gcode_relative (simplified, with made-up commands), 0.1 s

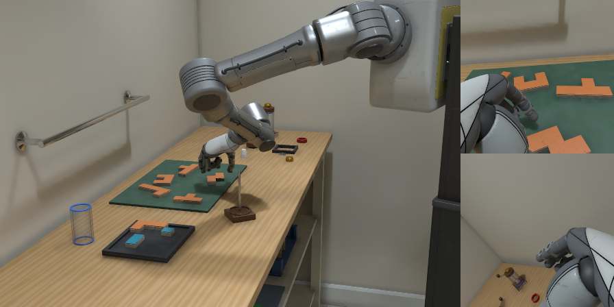R 293 -484 403, 70 55 -47, 57 -82 -10, 104, tips 9 -10 133, 25 112 135, 7 113 135, -11 113 131. L 606 124 54, 27 -35 -90, -76 -65 2, 43, tips 12 -10 134, 17 -91 136, 7 -47 80, -11 -43 71. Base. Camera -468 1495 600, 57 -77 -27, -81 -59 -1

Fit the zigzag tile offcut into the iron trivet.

T2 G91 G1 X1.5 Y-1.5 Z-0.5 A0.0 B0.0 C0.0 S42.8
